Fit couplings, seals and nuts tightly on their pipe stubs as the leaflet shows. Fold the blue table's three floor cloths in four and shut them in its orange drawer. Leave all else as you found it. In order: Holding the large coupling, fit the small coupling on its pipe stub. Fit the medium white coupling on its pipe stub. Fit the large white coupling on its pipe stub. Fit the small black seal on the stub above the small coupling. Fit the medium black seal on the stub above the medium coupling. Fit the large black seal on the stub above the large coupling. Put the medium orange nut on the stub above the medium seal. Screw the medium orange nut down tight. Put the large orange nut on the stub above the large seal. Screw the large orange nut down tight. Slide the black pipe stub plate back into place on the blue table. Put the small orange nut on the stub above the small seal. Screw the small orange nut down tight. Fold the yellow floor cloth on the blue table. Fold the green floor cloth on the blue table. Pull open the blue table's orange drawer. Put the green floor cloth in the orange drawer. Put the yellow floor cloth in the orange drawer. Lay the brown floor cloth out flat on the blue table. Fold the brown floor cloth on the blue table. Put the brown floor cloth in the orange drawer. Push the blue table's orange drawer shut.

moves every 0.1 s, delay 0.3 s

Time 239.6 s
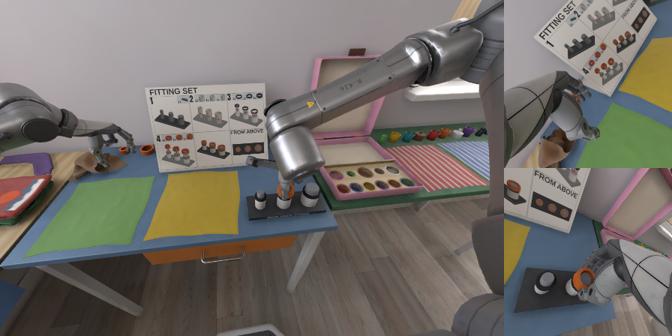C542 R525600341499600499545501589040t514522634i526578635m506577635r489547560e590506327 L395590366500600500462500407067t512490634i526407636m507407635r489456571e350546262 E492542

R499501500500552499500t504545482e481515511
R499500500500551500500t504545482
R500500500500551500500t504545482
R500501500500551500500t504545482
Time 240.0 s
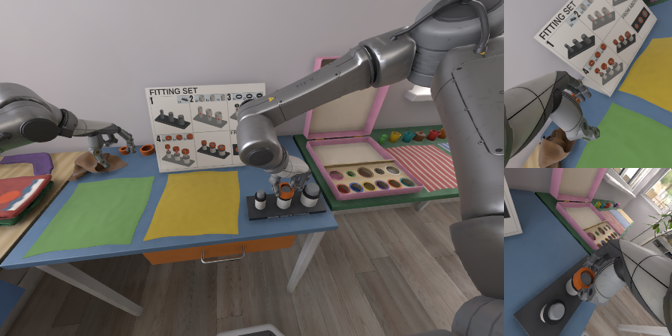C542 R524600340500600500593500536040t514522634i526578635m506578635r489547560e575509333 L395590366500600500462500407067t512490634i526407636m507407635r489456571e350545261 E492542

R500500500500548500500t504545482e506514504
R500500501500531501500t504545482i497474492
R500500500500513501500t504545482
Rt504545482
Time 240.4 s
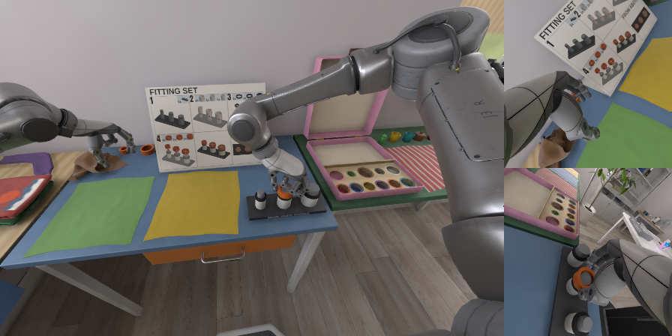C542 R524600340501600500593499464040t514522634i526578635m506578635r489547560e573515336 L395590366500600500462500407067t512490634i526407636m507407635r489456571e350545261 E492542

Rt504545482
Rt502535489i497480495m500484495
Rt500512498i499493499m500494499
Rt500499500i500501500m499500500
Rm500500499
